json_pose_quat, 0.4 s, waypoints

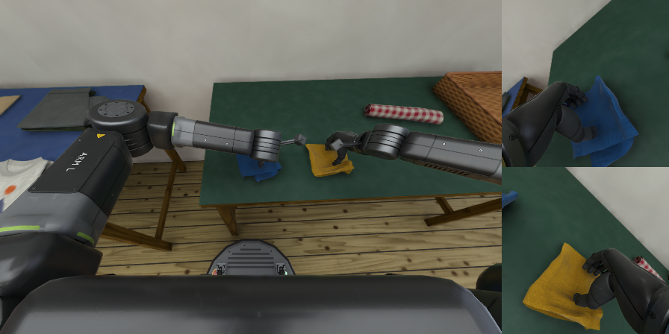R 460 -302 826, 0 0 -100, 100 6 0, 54, tips 15 12 125, 21 82 125, 4 81 125, -12 82 122, -27 83 110. L 452 -28 826, 0 0 -100, -98 -22 0, 54, tips 15 -12 124, 21 -82 125, 4 -82 125, -12 -82 122, -28 -84 109. Base. Head 0 54. Camera 99 -3 1331, 52 0 -85, 0 -100 0
{"right": {"position": [0.460, -0.302, 0.826], "rotation": [0.001, -0.685, -0.728, 0.002], "gripper": 0.054, "thumb": [0.015, 0.012, 0.125], "index": [0.021, 0.082, 0.125], "middle": [0.004, 0.081, 0.125], "ring": [-0.012, 0.082, 0.122], "little": [-0.027, 0.083, 0.110]}, "left": {"position": [0.452, -0.028, 0.826], "rotation": [0.001, -0.781, 0.624, 0.001], "gripper": 0.054, "thumb": [0.015, -0.012, 0.124], "index": [0.021, -0.082, 0.125], "middle": [0.004, -0.082, 0.125], "ring": [-0.012, -0.082, 0.122], "little": [-0.028, -0.084, 0.109]}, "base": [0.000, 0.000, 0.000], "head": [-0.001, 0.949]}

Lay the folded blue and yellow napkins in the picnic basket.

{"right": {"position": [0.459, -0.301, 0.812], "rotation": [0.000, -0.685, -0.728, 0.002], "ring": [-0.013, 0.081, 0.122]}, "left": {"position": [0.452, -0.028, 0.811], "rotation": [0.001, -0.781, 0.625, 0.000], "middle": [0.003, -0.082, 0.125]}}
